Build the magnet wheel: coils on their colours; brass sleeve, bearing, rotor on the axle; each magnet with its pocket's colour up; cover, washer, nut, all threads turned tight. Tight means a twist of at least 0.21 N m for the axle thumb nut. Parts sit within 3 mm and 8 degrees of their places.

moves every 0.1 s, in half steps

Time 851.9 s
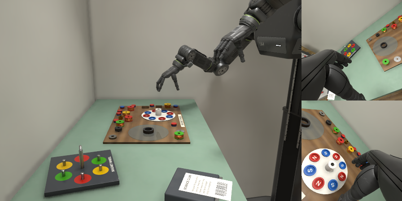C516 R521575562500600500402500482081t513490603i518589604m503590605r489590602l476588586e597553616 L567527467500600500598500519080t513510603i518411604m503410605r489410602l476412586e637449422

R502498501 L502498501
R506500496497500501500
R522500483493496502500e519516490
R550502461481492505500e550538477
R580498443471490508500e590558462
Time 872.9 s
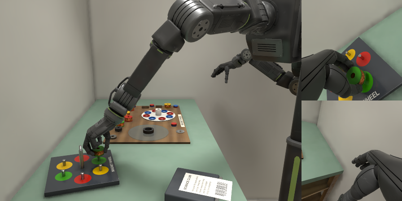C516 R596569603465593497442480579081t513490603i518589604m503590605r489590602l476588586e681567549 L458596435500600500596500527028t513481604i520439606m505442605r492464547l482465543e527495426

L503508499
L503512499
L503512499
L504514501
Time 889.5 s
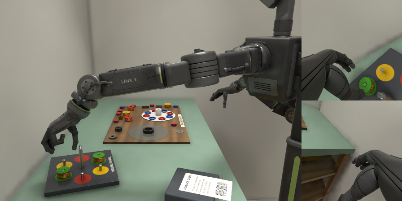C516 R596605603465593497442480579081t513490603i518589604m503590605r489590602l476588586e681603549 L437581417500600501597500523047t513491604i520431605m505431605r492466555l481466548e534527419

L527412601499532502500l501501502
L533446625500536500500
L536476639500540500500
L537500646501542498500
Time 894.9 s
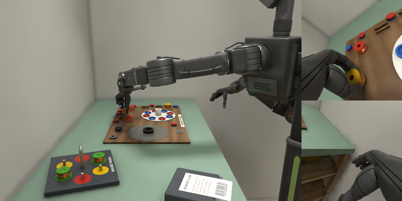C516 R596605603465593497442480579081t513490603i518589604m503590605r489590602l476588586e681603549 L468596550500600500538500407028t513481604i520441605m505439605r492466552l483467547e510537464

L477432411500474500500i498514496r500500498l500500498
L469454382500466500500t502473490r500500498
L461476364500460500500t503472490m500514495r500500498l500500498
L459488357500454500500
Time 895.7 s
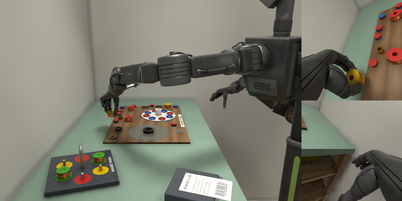C516 R596605603464593497442480579081t513490603i518589604m503590605r489590602l476588586e681603549 L456589511500600501574500432028t513481604i520441605m505439605r492466548l482466543e518531438

L463496370499448502500t502478493m500511496
L464494372499448502500t502479494i499510497
L464494372499448502500r500499500
L466494373500446500500
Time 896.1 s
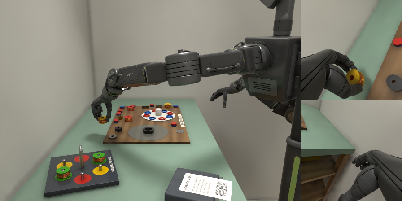C516 R596605603465593497442480579081t513490603i518589604m503590605r489590602l476588586e681603549 L450589491500600500589500455028t513481604i521441605m505439605r491465547l482465543e524528430

L464494372500446500500
L464494372500448500500t502477493i498511497e522496470
L463494370498448499500t502476492m500512496e520500476
Re498498499 L463494365498448499500t503475492i498512497
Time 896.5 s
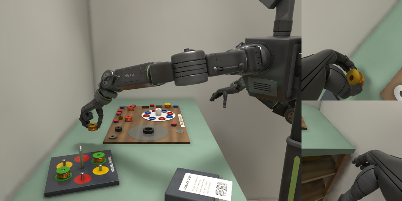C516 R596605603465593497442480579081t513490603i518589604m503590605r489590602l476588586e681604549 L444588471500600501598500482028t513481604i520441605m505439605r492464547l482465543e528527425

L462494362499448502500t503474492m500513496e512498485
L460494355499448502500t503474491e509498488
L461496354499452502500e502502494
L459496353498454499500t502476492e495504502
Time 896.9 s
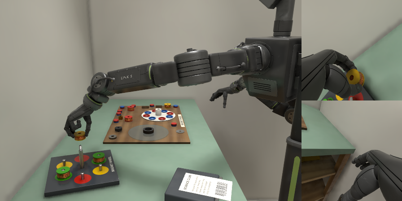C516 R596605603464593497442480579081t513490603i518589604m503590605r489590602l476588586e681604549 L438588449500600501600500509027t513480604i520441605m505439605r492464547l482465543e530527423

L460502360498460499500e487504510
L465512370497466501500t502478493i498511497m500512496e484508519
L474526406499476502500
L485534440t502479494
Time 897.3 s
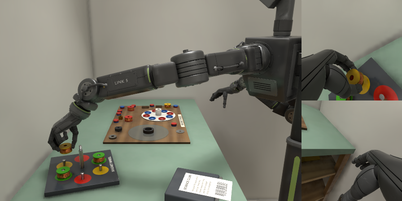C516 R596605603465593497442480579081t513490603i518589604m503590605r489590602l476588586e681603549 L432590431500600501597499526028t513481604i520441605m505439605r492464547l482465543e528528425

L494528472m500511496
hold
Li498510498
hold
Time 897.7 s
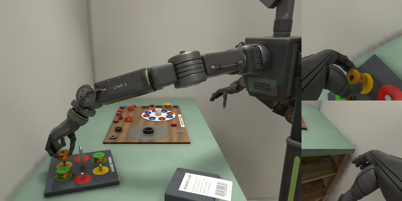C516 R596605603465593497442480579081t513490603i518589604m503590605r489590602l476588586e681603549 L431593428500600501596500527028t513481604i520441605m505439605r492464547l482465543e526529427

hold
hold
L501502503497498501500
L502506505
L502508505
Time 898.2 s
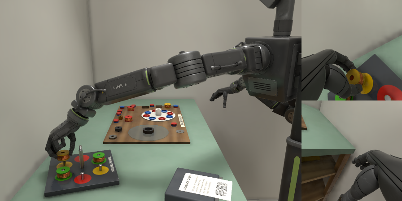C516 R596605603465593497442480579081t513490603i518589604m503590605r489590602l476588586e681603549 L431594428500600500596500528028t513481604i520441605m505439605r492464547l482465543e526529427

L503508503
L502510501
L502510501
L503512499
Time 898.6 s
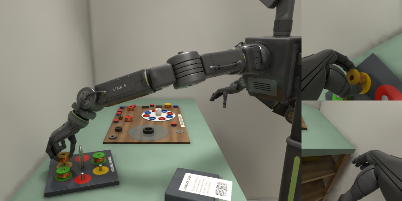C516 R596605603465593497442480579081t513490603i518589604m503590605r489590602l476588586e681603549 L431596429499600499596501528028t513481604i520441605m505439605r492464547l482465543e526529428

L504512500
L504514500
L504514500
L502512501
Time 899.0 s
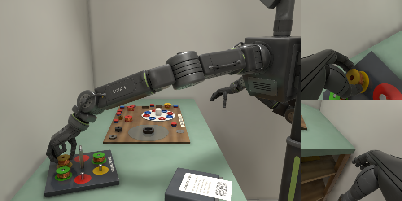C516 R596605603465593497442480579081t513490603i518589604m503590605r489590602l476588586e681603549 L431599429499600499596501528028t513481604i520441605m505439605r492464547l482465543e525530428

L502512501
L502510501t501480494
hold
hold
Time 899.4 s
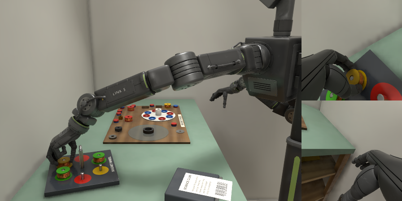C516 R596605603465593497442480579081t513490603i518589604m503590605r489590602l476588586e681603549 L431601429499600499596501528028t513481604i520441605m505439605r492464547l482465543e524530429

Lt501478493
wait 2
Lt501487497i499506498m500507498
Lt500499500i500501500m500501500
Lt500501500i500499500m500499500
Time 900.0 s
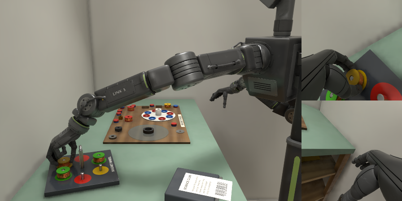C516 R596605603465593497442480579081t513490603i518589604m503590605r489590602l476588586e681603549 L431601429499600499596501528030t512482604i520440605m505439605r492464547l482465543e524530429

Lt500501500i500498500m500498500
Lt500501500i500498500m500498500
Lt500502500i500497500m500498500
L504498500t501509500i500492500m500493500r500501502l500501502
Lt501507500r500501503l500501504
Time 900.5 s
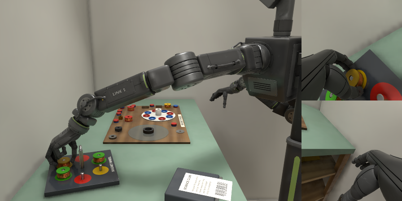C516 R596605603465593497442480579081t513490603i518589604m503590605r489590602l476588586e681603549 L431601429500600499596501528041t512488604i520434605m505433605r492465548l482466544e524530429

Lm500496500
Lr500501505
L502490501l501501503
L502474501r500500504
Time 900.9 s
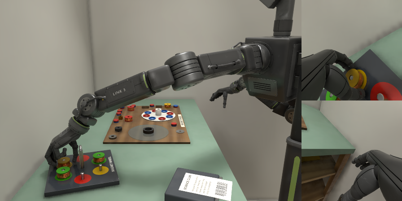C516 R596605603465593497442480579081t513490603i518589604m503590605r489590602l476588586e681603549 L431600429500600499596501528047t513491604i520431605m505431605r492466553l482467548e524530429

L506452511500504500500r500500502l501501502
L514430529500512500500r500500502l500500502
L527426558500522500500
L538444588500532500500
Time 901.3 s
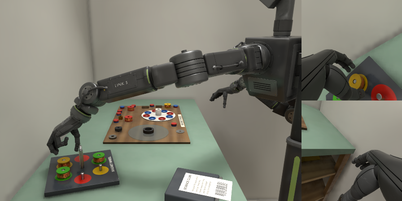C516 R596605603465593497442480579081t513490603i518589604m503590605r489590602l476588586e681603549 L433591434500600499598501522047t513491604i520431605m505431605r492466556l482467550e527528426

L549466611500540500500
L552486624500546500500e520498478
L554496626500550500500
L552500624503550499500
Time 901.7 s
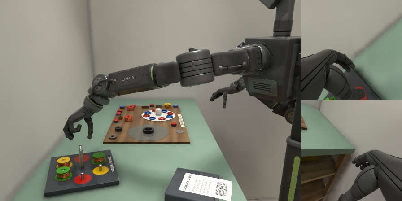C516 R596605603465593497442480579081t513490603i518589604m503590605r489590602l476588586e681604549 L440589452499600499600501499047t513491604i520431605m505431605r492466556l482467550e531527422

L551500621503552499500
L549500616503552499500
L549502611501552498500
L546502608500552500500
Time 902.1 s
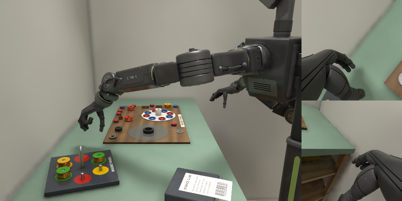C516 R596605603465593497442480579081t513490603i518589604m503590605r489590602l476588586e681604549 L447589470499600499596500472047t513491604i520431605m505431605r492466556l482467550e531527422

L546502606501550498500
L545500606502550501500
L545500604503550499500
L545500606502550501500
